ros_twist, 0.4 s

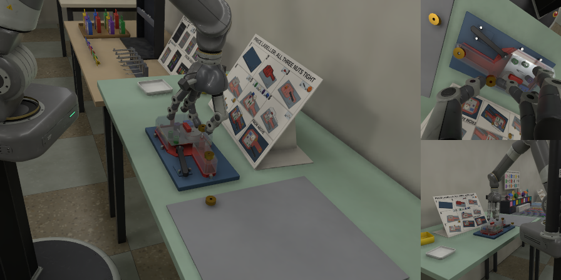R 524 119 973, 0 0 -100, -82 57 0, 20, tips 0 -22 175, 30 95 176, 0 20 177, -30 103 173. Base. Camera 608 -770 1450, -6 86 -51, 99 12 9

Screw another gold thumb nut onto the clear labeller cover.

twist: {linear: {x: -0.002, y: 0.044, z: -0.025}, angular: {x: 0.00, y: -0.01, z: 1.17}}
gripper: {position: 0.005}
thumb: {thumb_x: 0.000, thumb_y: 0.000, thumb_z: 0.000}
index: {index_x: 0.000, index_y: 0.000, index_z: 0.000}
middle: {middle_x: 0.000, middle_y: 0.000, middle_z: 0.000}
ring: {ring_x: 0.000, ring_y: 0.000, ring_z: 0.000}
cmd_vel: {linear: {x: 0.000, y: 0.000}, angular: {z: 0.000}}
